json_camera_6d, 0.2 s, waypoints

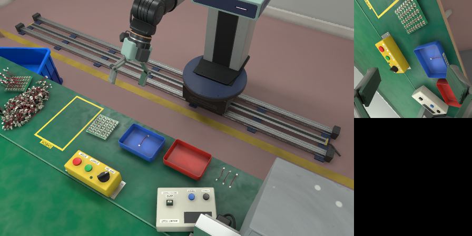R -155 -105 870, -33 86 38, 74 -1 67, 96. Camera 786, 0 -63 -78
{"arm": {"position": [-0.155, -0.105, 0.870], "rotation": [-0.580, -0.502, 0.642, 0.745, -0.008, 0.667], "gripper": 0.096}}

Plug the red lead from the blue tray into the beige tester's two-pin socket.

{"arm": {"position": [-0.147, -0.072, 0.867], "rotation": [-0.883, -0.419, 0.211, 0.315, -0.197, 0.928], "gripper": 0.096}}
